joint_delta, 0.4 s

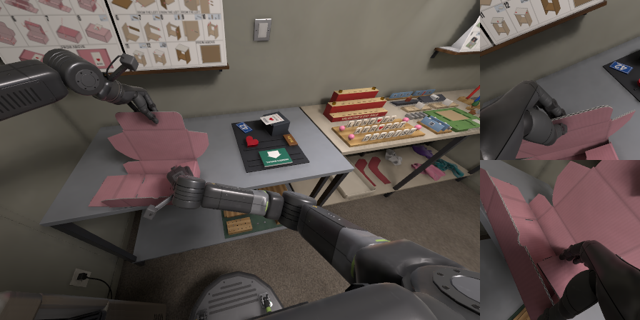R joints 48 3 -69 100 4 -81 48, 461 123 872, 26 2 -97, 87 44 24, 96, tips 16 -14 122, 20 99 126, 4 107 125, -13 107 122, -28 104 103. L joints 114 41 -107 83 93 -49 52, 615 159 1081, 0 -35 -94, -100 1 0, 0, tips 10 -35 124, 20 -45 124, 5 -49 123, -13 -51 122, -27 -54 109. Torso joints 290. Base. Head -12 44. Camera 92 -15 1381, 67 -15 -73, -21 -98 1

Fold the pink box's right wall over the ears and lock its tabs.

R559546492471683584326500t498502500i501495501m500500500r500499500l500501500 L508497486502502508504500t507462481i498522487m500505497r502507496l500501500 B500500500
